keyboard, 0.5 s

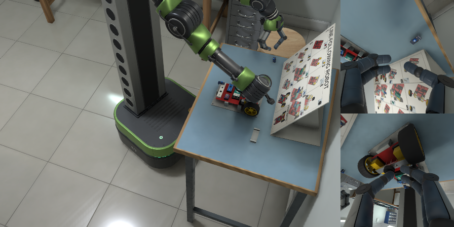R 271 1177 979, -15 90 42, -77 16 -62, 12, tips 0 -15 146, 12 14 147, -12 15 146. L 398 1171 1225, -1 88 -48, 93 18 32, 23, tips 0 21 130, 12 -19 131, -12 -19 131. Base. Camera 2059, -4 80 60, 100 5 0

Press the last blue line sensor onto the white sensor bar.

R> z2 L> d23 f17 w14 i21 e22 l5
